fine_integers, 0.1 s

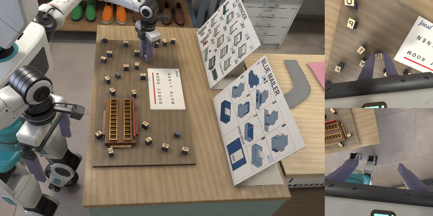R 329 -212 1177, 0 0 -100, 0 -100 0, 128. L 372 530 919, 1 1 -100, 79 -61 0, 28. Base. Camera 639 -565 1893, -9 64 -76, 96 25 10
32852,-21240,117730,-31400,10,-20,12800,37222,52971,91911,-28116,-13890,-177,2829,0,0,0

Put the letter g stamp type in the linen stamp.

32852,-21222,117730,-31399,8,-22,12800,37205,52978,91941,-28115,-13895,-174,1722,-10,-7,1
